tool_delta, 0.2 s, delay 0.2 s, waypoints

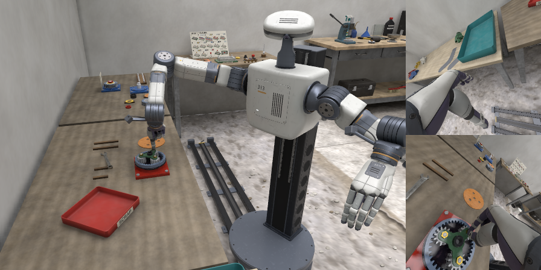R -219 619 1175, 0 100 0, -18 0 98, 0, tips 16 40 124, 17 52 125, 6 44 67, -10 41 59, -21 41 54. L 393 518 622, 0 100 0, 72 0 69, 96, tips 15 12 123, 21 -106 124, 4 -106 125, -13 -107 122, -28 -104 102. Base. Camera 705, 0 44 90, 100 1 0

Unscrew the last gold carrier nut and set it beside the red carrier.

R502500506500499437500t500502500i500499500m500500499r500501500l500500499 L501499500500500500500 B500500500
